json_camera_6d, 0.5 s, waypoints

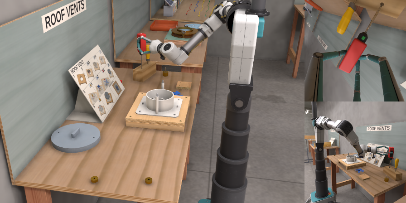R -75 -357 2146, -60 -29 74, -80 26 -55, 28, tips 0 -36 198, 4 12 194, -3 12 194. Base. Camera 850, 0 -90 -43
{"arm": {"position": [-0.075, -0.357, 2.146], "rotation": [0.035, 0.923, 0.383, -0.796, 0.257, -0.547], "gripper": 0.028, "thumb": [0.000, -0.036, 0.198], "index": [0.004, 0.012, 0.194], "middle": [-0.003, 0.012, 0.194]}, "base": [0.000, 0.000, 0.000]}

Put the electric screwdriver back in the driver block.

{"arm": {"position": [-0.074, -0.347, 2.152], "rotation": [0.035, 0.923, 0.384, -0.797, 0.258, -0.547], "gripper": 0.040, "thumb": [0.000, 0.017, 0.179], "index": [-0.028, -0.017, 0.171], "middle": [0.027, -0.017, 0.172]}, "base": [0.000, 0.000, 0.000]}
